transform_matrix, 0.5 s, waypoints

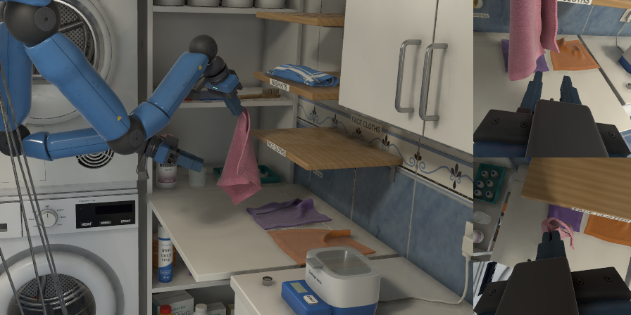R 641 37 348, 55 26 -79, 39 -92 -3, 3. L 530 36 194, 88 -30 -36, -33 -94 -1, 32. Base. Camera -9 -1657 677, 35 90 -25, 94 -35 3
right matrix: 0.740 0.387 0.550 0.641 0.288 -0.922 0.260 0.037 0.607 -0.034 -0.794 0.348; gripper: 0.003
left matrix: 0.331 -0.329 0.884 0.530 -0.129 -0.944 -0.303 0.036 0.935 -0.014 -0.355 0.194; gripper: 0.032
base: 0.000 0.000 0.000

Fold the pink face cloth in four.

right matrix: 0.725 0.432 0.536 0.642 0.313 -0.900 0.302 0.064 0.613 -0.052 -0.788 0.348; gripper: 0.005
left matrix: 0.305 -0.213 0.928 0.532 -0.069 -0.977 -0.201 0.037 0.950 -0.003 -0.313 0.198
